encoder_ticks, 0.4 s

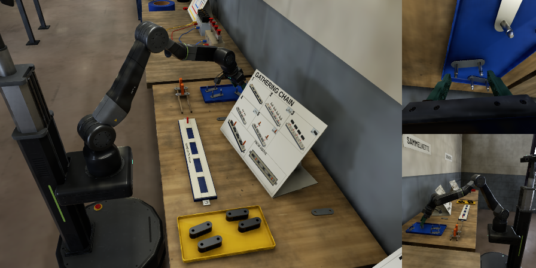R joints -29 49 58 -3 42 6, 741 294 46, 47 22 -86, -42 91 0, 72. Torso joints 346. Base. Camera 301 -1015 793, 14 78 -61, 98 -18 0
1719,2603,2707,2016,2529,2112,72,346,0,0,2048

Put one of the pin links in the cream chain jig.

1719,2610,2719,2014,2510,2114,72,346,0,0,2048
